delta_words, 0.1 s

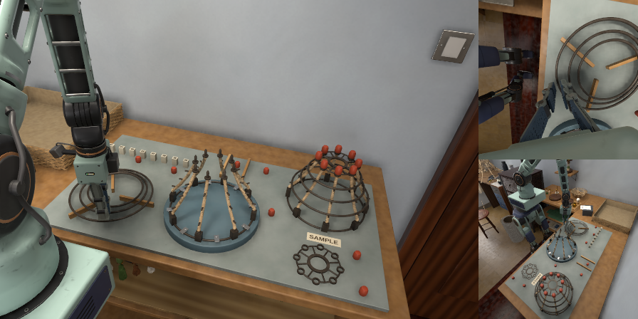R -292 616 622, -1 100 0, -16 -1 99, 14. Base. Camera 686, 5 57 82, 100 -8 0

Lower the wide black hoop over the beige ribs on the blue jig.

R down 3 tipaway 0 B500500500
